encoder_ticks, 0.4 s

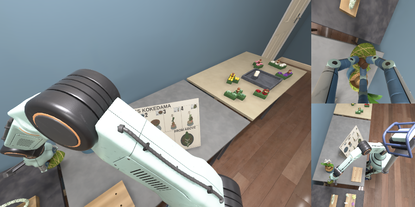R joints -33 37 90 -22 26 66, 558 329 174, 40 12 -91, 89 -28 35, 20, tips 0 -20 146, 14 8 147, -15 9 147. Torso joints 307. Base. Camera 31 154 765, 54 -49 -68, -67 -74 0
1674,2474,3077,1792,2339,2796,20,0,-20,146,14,8,147,-15,9,147,307,0,0,2048

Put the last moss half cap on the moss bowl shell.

1650,2541,2958,1668,2485,3158,5,0,-18,145,11,7,145,-12,8,146,307,0,0,2048
